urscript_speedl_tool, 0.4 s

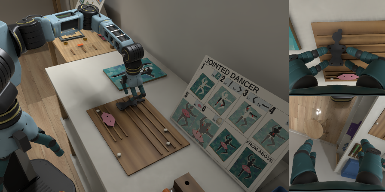R -227 411 290, 0 100 0, 61 0 80, 112, tips 19 -66 131, 19 66 131, -19 66 131, -19 -66 131. L -37 666 841, 0 100 0, 50 1 -87, 37, tips 19 27 111, 19 -27 111, -19 -27 111, -19 27 111. Base. Camera 711, 1 62 79, 100 -2 0

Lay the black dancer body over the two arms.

speedl(in_tool([0.000, 0.000, 0.000, 0.00, 0.00, 0.00]), a=5) # right
rq_move(0) # right
set_thumb([0.000, 0.000, 0.000]) # right
set_index([0.000, 0.000, 0.000]) # right
set_middle([0.000, 0.000, 0.000]) # right
set_ring([0.000, 0.000, 0.000]) # right
speedl(in_tool([0.001, 0.000, 0.002, 0.00, 0.00, 0.00]), a=5) # left
rq_move(169) # left
set_thumb([0.000, 0.000, 0.000]) # left
set_index([0.000, 0.000, 0.000]) # left
set_middle([0.000, 0.000, 0.000]) # left
set_ring([0.000, 0.000, 0.000]) # left
set_base([0.000, 0.000, 0.000])
